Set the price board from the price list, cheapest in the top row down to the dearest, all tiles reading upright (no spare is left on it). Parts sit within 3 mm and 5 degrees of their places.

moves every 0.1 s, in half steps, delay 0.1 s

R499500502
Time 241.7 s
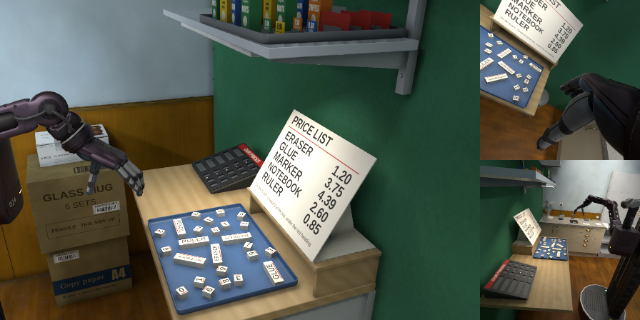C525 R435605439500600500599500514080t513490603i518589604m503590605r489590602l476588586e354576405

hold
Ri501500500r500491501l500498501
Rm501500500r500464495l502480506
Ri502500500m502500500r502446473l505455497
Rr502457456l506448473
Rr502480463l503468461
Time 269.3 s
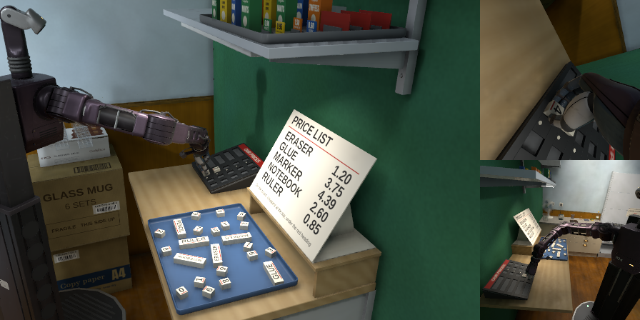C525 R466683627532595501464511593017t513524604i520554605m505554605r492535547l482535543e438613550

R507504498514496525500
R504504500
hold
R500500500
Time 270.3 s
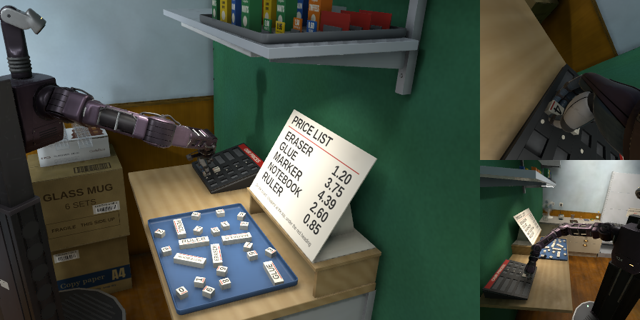C525 R467685627521597508462501592018t513524604i520554605m505554605r492535547l482535543e437615551

Rt500498500i500502500m500502500r500499500
Rt500498500i500503500m500503500r500499500
hold
hold
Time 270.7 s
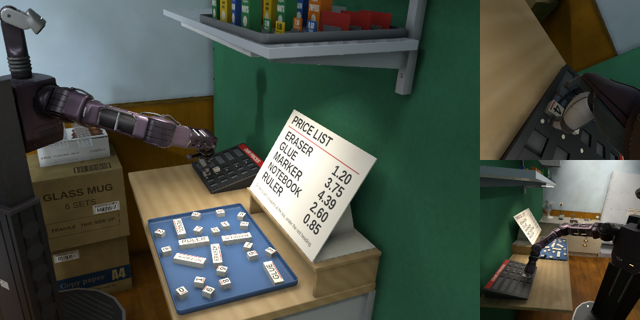C525 R467685627521597508462501592022t513521604i520556605m505556605r492534547l482535543e437615551

R494490500
R490472498
R488454487499502502500i500501500m500502500r500500503l500499502
R487438465499508502500t500499500r500499503l500499503
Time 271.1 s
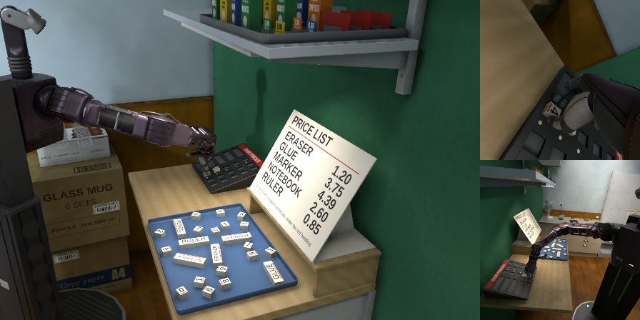C525 R466681627521597508462501592023t513521604i520557605m505557605r492534548l482535543e437614550

R489440434499516504500t500497500i500503500m500504500r500500505
R495454400498522506500r500500504l501498503
R499472378496526509500r500500503
R501486368498530510500l501499502
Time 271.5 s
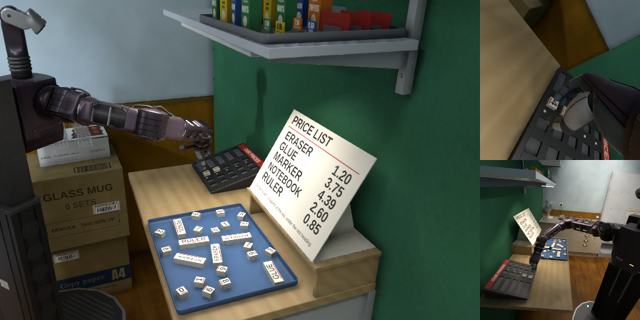C525 R465671612519598504473501596029t513519604i520560605m505561605r492534553l482533547e435604538

R501494368498532510500r500500502e455444421
R502500366498532510500l500500501e453454431
R501502368498534510500l500500501e451464437
R502504366498534510500
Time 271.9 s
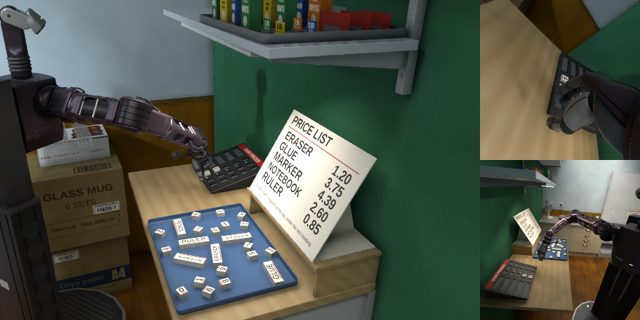C525 R465670585513599500494500600030t513518604i520560605m505561605r492534555l482532549e426592522

R503506368500534511500
R503510368501532509500l500501501e447508443
R505514369501530509500e441530441
R505520369501530509500e441548446
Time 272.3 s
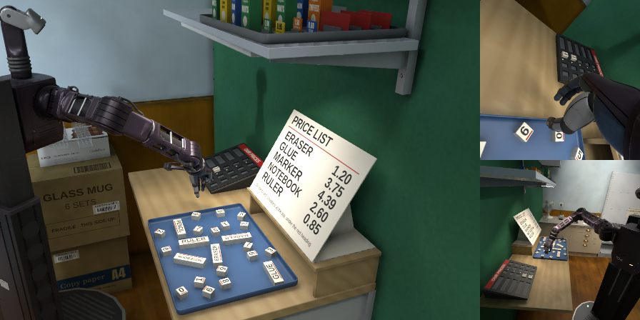C525 R466672555506600499520500598030t513518604i520560605m505561605r492534555l482533550e413591507

R506528378501528509500
R505534397502522507500
R505534425500516504500
R504534455499510502500e486552492
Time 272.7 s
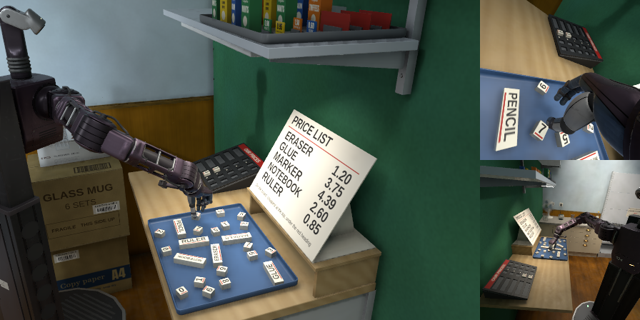C525 R466678535501600500534499594030t513518604i520560605m505561605r492534555l482533550e406598502

R501526479e487542495
Re498528499
R498502499
hold
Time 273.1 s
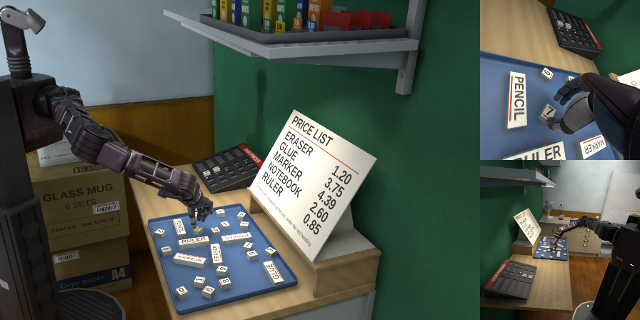C525 R467682531500600500537500593030t513518604i520560605m505561605r492534555l482533550e404605501

hold
R499512504
R500526504
R500530504
R499524502t500504500i500496500m500496500
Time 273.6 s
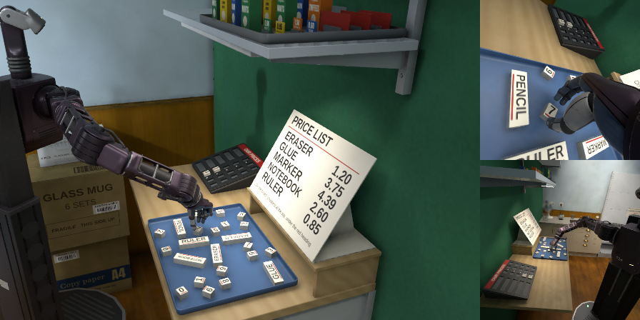C525 R467685531500600500537500593030t513518604i520560605m505561605r492534555l482533550e404607501

R499516504
R499508502m500496500
Rt500499500i500496500m500495500
Ri500501500m500498500
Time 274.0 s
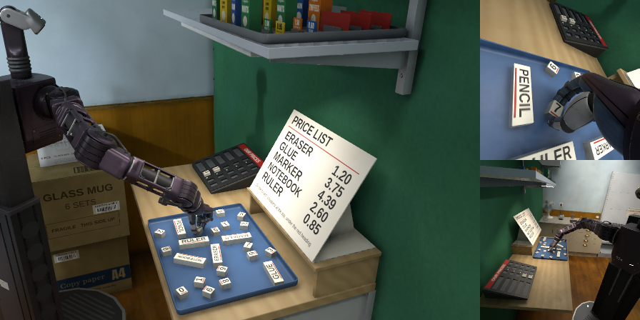C525 R467688531500600500537500593024t513521604i520557605m505558605r492534555l482533550e405609502

Rt500504499i500499499
Rt501511498i500498499m500498499r500500498l500500498
Rt501515497i499494499m500495498
R499490504t501512497r500500497l501500498
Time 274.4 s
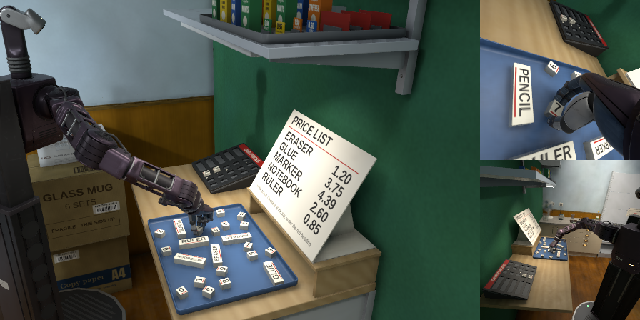C525 R467688531500600500537500593022t513522604i520557605m505557605r492534554l482533549e405609502

R499470504t501512497i499493499m500494498l501500498
R503448516499500502500r500500498
R509432538498500506500r500500498l500500498
R521434574496500509500r500500498l500500498
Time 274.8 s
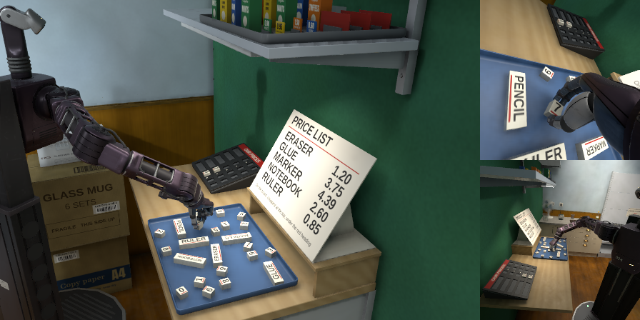C525 R468680533499600499537501593021t513522604i520556605m505557605r492534551l483533547e405603502

R535448612493500512500
R543464636494510511500r500500498l500500498
R545472646494526504500
R539474639494538498500
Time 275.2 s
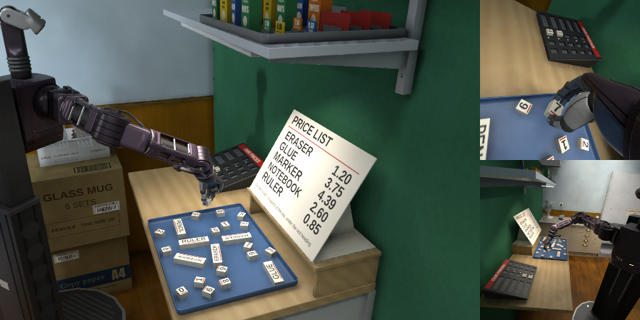C525 R476672557492600495543508590021t513522604i520556605m505557605r492533549l482533544e418596512

R534474635495544492500t500512497r500501499l500501499
R527478626496546488500
R520482623497546486500
R512484616497544484500
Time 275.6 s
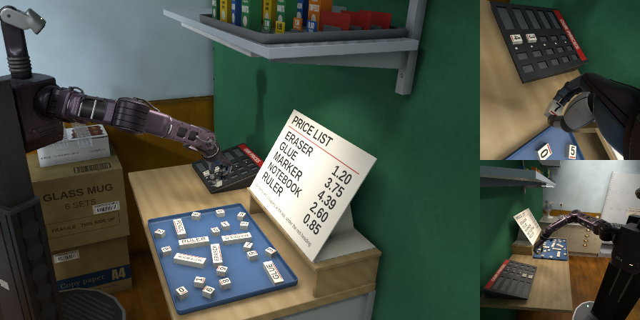C525 R481668579496600493565508575021t512522604i520556605m505557605r492534548l482534544e425593521

R501488622497546480500t501512497r499501499l500501499
R486492634498550476500
R479504633499548474500
R479518618501542475500
